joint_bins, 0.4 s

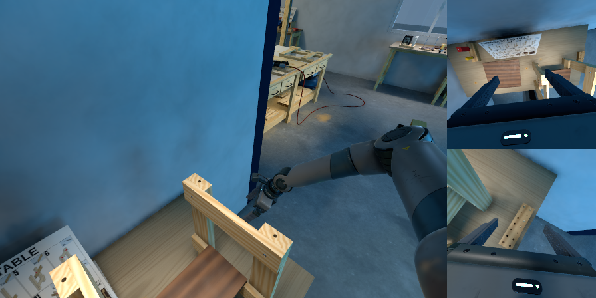R joints 79 47 -125 85 99 -17 159, 655 -292 161, 31 39 -87, 78 -62 0, 128. L joints 134 63 -101 107 118 -111 -102, 470 399 724, 0 0 -100, 51 -86 0, 128. Torso joints 904. Base. Head -18 37. Camera 138 -26 923, 75 -24 -61, -31 -95 0

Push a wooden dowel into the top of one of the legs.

103 121 144 106 140 131 103 115 128 128 128 128 128 128 128 255 128 128 128 128 128 128
